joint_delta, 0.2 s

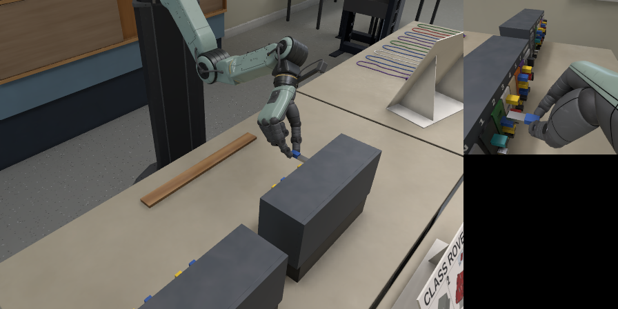R joints -38 34 87 -38 -92 93, 711 328 169, 42 30 -86, 57 -82 -1, 0, tips 20 42 148, 21 69 150, 8 54 76, -13 51 67. Torso joints 617. Base. Camera 1484 90 754, -79 9 -60, 11 99 0

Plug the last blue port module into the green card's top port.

R500510481500507505501t503517494i503483493m500500500r500500500
